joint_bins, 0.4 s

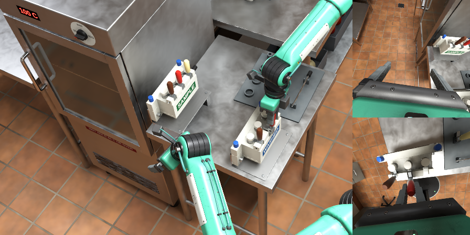R joints 121 9 -110 102 -59 65 -106, 474 87 1046, -2 13 -99, 14 -98 -13, 20. L joints 116 75 -93 110 80 -75 36, 611 443 1166, 64 0 -77, 0 -100 0, 110. Torso joints 601. Camera -56 895 2398, 47 -37 -80, -75 -64 -15

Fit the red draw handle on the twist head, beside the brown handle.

132 107 120 115 131 143 129 0 128 128 128 128 128 128 128 255 128
